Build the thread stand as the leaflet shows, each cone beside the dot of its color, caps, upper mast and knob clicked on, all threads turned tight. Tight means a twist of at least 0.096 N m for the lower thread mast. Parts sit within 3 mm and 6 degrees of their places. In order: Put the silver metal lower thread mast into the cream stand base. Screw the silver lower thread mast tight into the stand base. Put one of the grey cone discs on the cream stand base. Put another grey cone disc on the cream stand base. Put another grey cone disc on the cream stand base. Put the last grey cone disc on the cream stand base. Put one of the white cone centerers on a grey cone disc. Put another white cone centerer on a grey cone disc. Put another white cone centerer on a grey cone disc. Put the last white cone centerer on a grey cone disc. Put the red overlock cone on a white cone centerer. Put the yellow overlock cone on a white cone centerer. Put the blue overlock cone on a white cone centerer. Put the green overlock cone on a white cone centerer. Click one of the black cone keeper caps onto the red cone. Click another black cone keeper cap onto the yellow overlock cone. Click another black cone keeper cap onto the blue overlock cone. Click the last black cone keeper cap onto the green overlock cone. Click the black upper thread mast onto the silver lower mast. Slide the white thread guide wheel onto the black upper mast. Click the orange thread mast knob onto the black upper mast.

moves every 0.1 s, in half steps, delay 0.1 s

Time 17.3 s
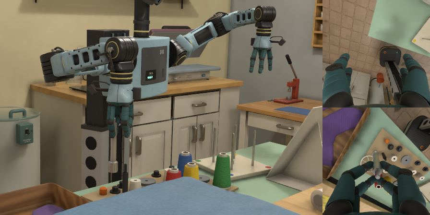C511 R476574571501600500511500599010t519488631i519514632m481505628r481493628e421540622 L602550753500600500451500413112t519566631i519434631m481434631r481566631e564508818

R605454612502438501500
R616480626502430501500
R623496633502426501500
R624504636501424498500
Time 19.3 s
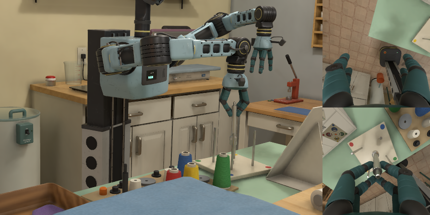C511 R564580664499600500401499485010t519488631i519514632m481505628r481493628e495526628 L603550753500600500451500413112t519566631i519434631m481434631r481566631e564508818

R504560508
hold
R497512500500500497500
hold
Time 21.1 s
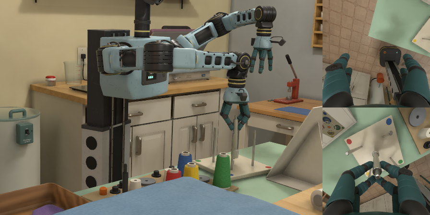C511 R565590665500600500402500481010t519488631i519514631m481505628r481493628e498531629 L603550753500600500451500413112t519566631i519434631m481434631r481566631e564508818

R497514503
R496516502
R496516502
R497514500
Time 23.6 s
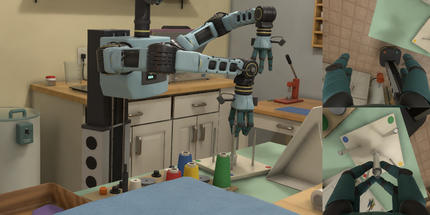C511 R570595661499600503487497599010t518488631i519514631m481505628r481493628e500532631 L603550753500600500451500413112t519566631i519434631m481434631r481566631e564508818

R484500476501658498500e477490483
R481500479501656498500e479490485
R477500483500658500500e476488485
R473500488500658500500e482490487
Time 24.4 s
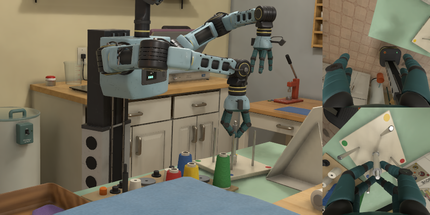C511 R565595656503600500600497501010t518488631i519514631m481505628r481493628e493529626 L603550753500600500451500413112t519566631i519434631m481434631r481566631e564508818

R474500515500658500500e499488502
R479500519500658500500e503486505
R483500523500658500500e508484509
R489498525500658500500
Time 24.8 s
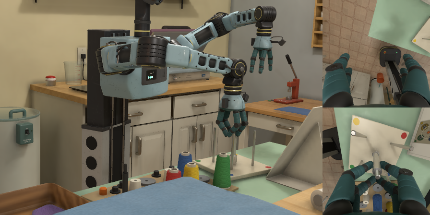C511 R562595658502600498574497433010t518488631i519514631m481505628r481493628e492527626 L603550753500600500451500413112t519566631i519434631m481434631r481566631e564508818

R494500526500658500500
R499500526498658499500
R503500524498650499500e521492518
R504500517498610499500e520492517
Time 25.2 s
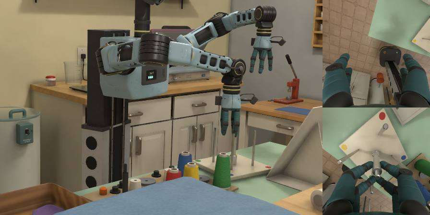C511 R561595662500600497489497401010t518488631i519514631m481505628r481493628e494525628 L603550753500600500451500413112t519566631i519434631m481434631r481566631e564508818

R502500510501564498500e509490511
Re506498505
hold
R496498502500502500500
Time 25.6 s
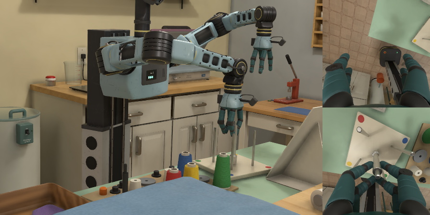C511 R562595664499600497444497417010t518488631i519514631m481505628r481493628e496524630 L603550753500600500451500413112t519566631i519434631m481434631r481566631e564508818

hold
hold
R497500500t500509497i500483493m500491496r500509496
Rt500503499i500494498m500497499r500503499
Rt500499500i500501500m500501500r500499500
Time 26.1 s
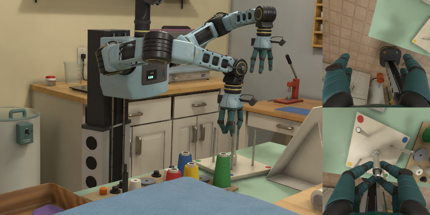C511 R562595664499600497444497417010t519488631i519514631m481505629r481493629e496524630 L603550753500600500451500413112t519566631i519434631m481434631r481566631e564508818

Rt500497500i500503500m500503500r500497500
Rt500495500i500505500m500505500r500495500
Rt500493500i500506499m500510501r500491501
Rt500495500i500503500m500511502r500491502
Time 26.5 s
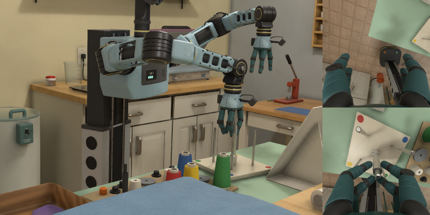C511 R561595664498600497444497417017t519484631i519517632m481508629r481490629e496524630 L603550753500600500451500413112t519566631i519434631m481434631r481566631e564508818

Rt500498500i500501500r500493502
R496498499500492500500m500505501
R494492492501452498500r500497501
R492486485503404500500m500502500
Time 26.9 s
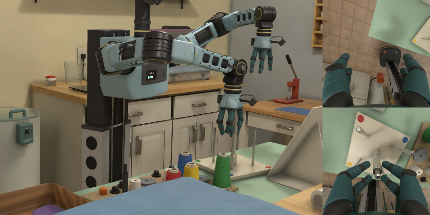C511 R561595664498600497445497416024t519480631i519520631m481518631r481481631e496524630 L603550753500600500451500413112t519566631i519434631m481434631r481566631e564508818

R492480478504366501500r500499500e480508483
R496478473504346501500e483508486
R500478472504340501500e488506490
R506478474503336503500e492506494
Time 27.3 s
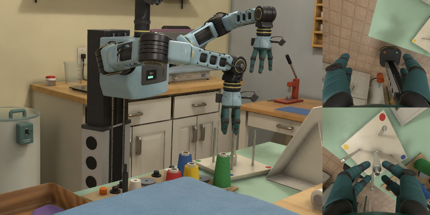C511 R561593661500600499510499400024t519480631i519520631m481520631r481480631e494525627 L603550753500600500451500413112t519566631i519434631m481434631r481566631e564508818

R509484476502336501500e501510498
R514490480500336503500e510514503
R519496487500336500500e512516505
R521498491500336500500e516512509
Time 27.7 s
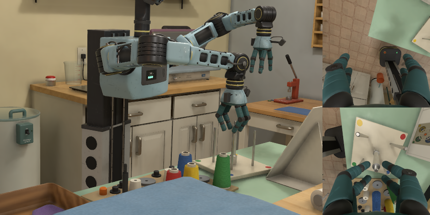C511 R562590657500600500576500435024t519480631i519520631m481520631r481480631e493526626 L603550753500600500451500413112t519566631i519434631m481434631r481566631e564508818

R524500497500334500500
R523500501500334500500
R522500508500336500500
R518498513500336500500e520510514
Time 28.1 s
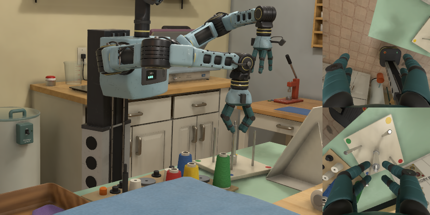C511 R567590657500600500596500529024t519480631i519520631m481520631r481480631e495528628 L603550753500600500451500413112t519566631i519434631m481434631r481566631e564508818

R516498519500336500500e521510515
R513498522500336500500e517506514
R506500524500336500500e518510513
R501500524500336500500e511506509
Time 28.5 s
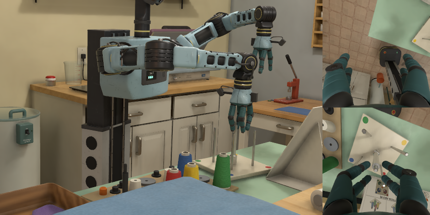C511 R569590659500600500549500587024t519480631i519520631m481520631r481480631e498530630 L603550753500600500451500413112t519566631i519434631m481434631r481566631e564508818

R495500525500336500500e506506505
R491498524500336500500e503506503
R486498522500336500500e498508499
R482498519500336500500e500510497
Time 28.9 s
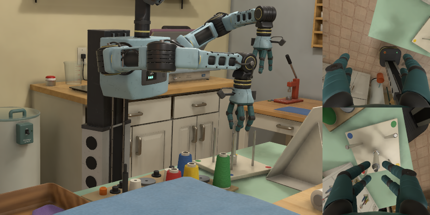C511 R570590663500600500464500593024t519480631i519520631m481520631r481480631e500531631 L603550753500600500451500413112t519566631i519434631m481434631r481566631e564508818

R477500515500336500500e495510493
R474500509500336500500e488504490
R472500505500336500500
R473498501500344500500
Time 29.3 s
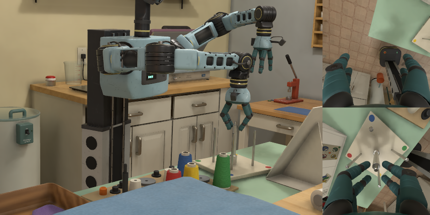C511 R566590665500600500402500521024t519480631i519520631m481520631r481480631e499532630 L603550753500600500451500413112t519566631i519434631m481434631r481566631e564508818

R479498498500384500500
hold
hold
hold
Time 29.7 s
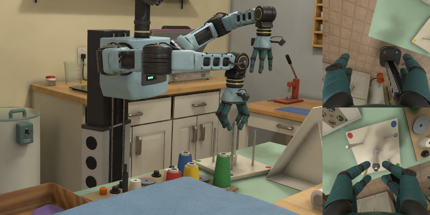C511 R563590665500600500407500462024t519480631i519520631m481520631r481480631e496533628 L603550753500600500451500413112t519566631i519434631m481434631r481566631e564508818

hold
hold
Rt500505500i500494500m500495500r500505500
Rm500490500
Rt500505500i500494500m500496500r500505500
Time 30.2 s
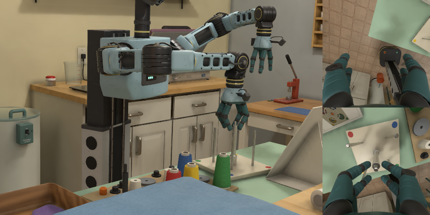C511 R563590665500600500408500460019t519483631i519518631m481518631r481482631e496533628 L603550753500600500451500413112t519566631i519434631m481434631r481566631e564508818

Rt500505500i500494500m500496500r500505500
Rt500501500m500497500r500505500
Rt500505498i500491497m500493498r500507498
Rt500514494i500478489m500481491r500519491
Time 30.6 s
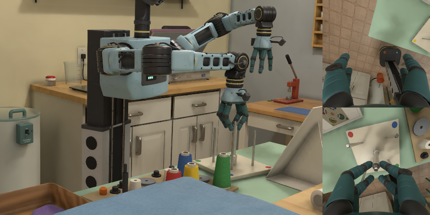C511 R563590665500600500408500460013t519485632i519514632m481512631r481488631e496533628 L603550753500600500451500413112t519566631i519434631m481434631r481566631e564508818

Rt500521489i500468481m500472483r500527483
R500498500500506500500i500470482m500478486r500521486
R506498502500548500500t500520491i500470483m500479488r500520488
R513498503500594500500t500514494i500478489m500487493r500513493e514492512
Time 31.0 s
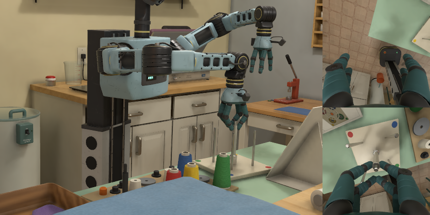C511 R563590665500600500408500461010t518487630i519513631m481505628r481495628e496533628 L603550753500600500451500413112t519566631i519434631m481434631r481566631e564508818

R518498500501634498500t500509497i500485493m500494497r500506497e515490513
R521498497501654498500t500511496i500482492m500491496r500508496e517490514
R521498491498660499500t500513495i500479490m500488494r500512494e515496513
R519498487498662499500t500515493i500477488m500486492r500514492e514496512
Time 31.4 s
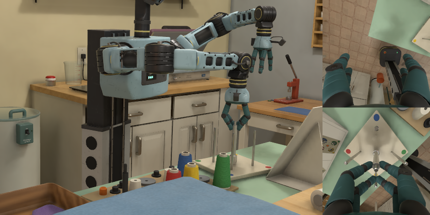C511 R567590665500600501404500528010t518487631i519513631m481505628r481494628e498532629 L603550753500600500451500413112t519566631i519434631m481434631r481566631e564508818

R517498483498662499500t501516493i500474487m500483491r500517491e512496510
R512498479500664497500t501518491i500472484m500482489r500519489e508494506
R507498477501664498500i500471483m500481488r500520488e503494503
R501498474500664500500i500471484e494494498
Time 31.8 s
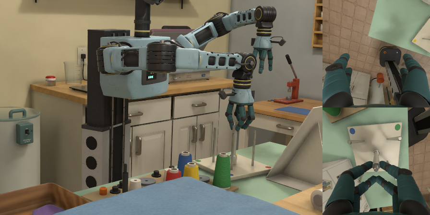C511 R570591663500600500460500592010t519487630i519513631m481505628r481494628e500531631 L603550753500600500451500413112t519566631i519434631m481434631r481566631e564508818

R495498475500664500500t500519491m500480488e491492495
R489498475500664500500i500470483e488490493
R484498479498664499500
R480498480500662500500
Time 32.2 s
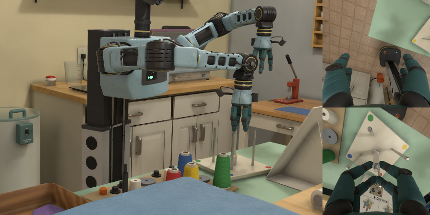C511 R570591659500600500535500594010t519487630i519513631m481505628r481494628e499530630 L603550753500600500451500413112t519566631i519434631m481434631r481566631e564508818

R476498485500662500500
R474498491500662500500e485490490
R471498497500664500500e482484490
R470498501500664500500
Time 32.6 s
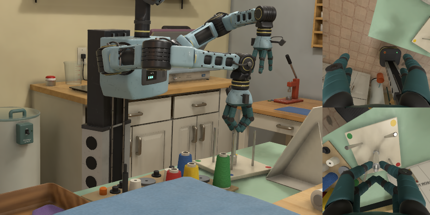C511 R566591656500600500597500523010t518487630i519513631m481505628r481494628e496529628 L603550753500600500451500413112t519566631i519434631m481434631r481566631e564508818

R471498507500664500500
R474498512500664500500
R477498518500664500500e496490499
R482498521500664500500e496482502
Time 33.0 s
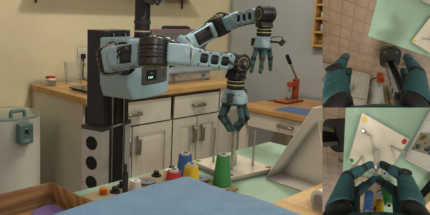C511 R563591657500600500580500440010t518487630i519513631m481505628r481494628e493527626 L603550753500600500451500413112t519566631i519434631m481434631r481566631e564508818

R486498522500662500500e500480506
R492498525500662500500e508484509
R497498526501662498500e509486511
R502498525501656498500e512486513
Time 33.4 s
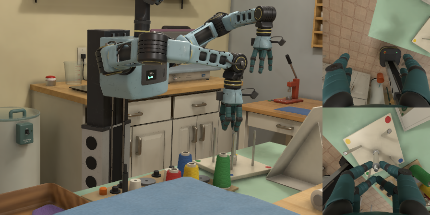C511 R561591661499600500505500400010t518487630i519513631m481505628r481494628e493524627 L603550753500600500451500413112t519566631i519434631m481434631r481566631e564508818

R503498518500616500500
R502498510500568500500
hold
hold
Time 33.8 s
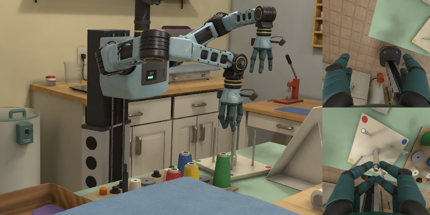C511 R561591663499600500448500415010t518487630i519513631m481505628r481494628e494522628 L603550753500600500451500413112t519566631i519434631m481434631r481566631e564508818

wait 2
Rt500514495i500477489m500485492r500515492
Rt500505499i500492497m500495498r500505498
Rt500499500i500501500m500501500r500499500
Rt500497500i500503500m500503500r500497500
Rt500495500i500504500m500505500r500495500
R497500500t500493500i500506499m500510501r500491501
